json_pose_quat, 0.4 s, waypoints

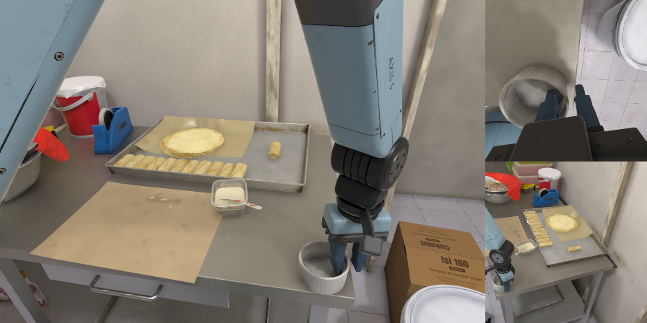R 151 -553 36, 0 0 -100, -52 -85 0, 28. Camera -57 -202 471, 73 -47 -50, -56 -83 -4
{"arm": {"position": [0.151, -0.553, 0.036], "rotation": [0.002, -0.962, 0.272, 0.001], "gripper": 0.028}}

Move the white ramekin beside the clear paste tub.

{"arm": {"rotation": [0.001, -0.962, 0.272, 0.001], "gripper": 0.000}}
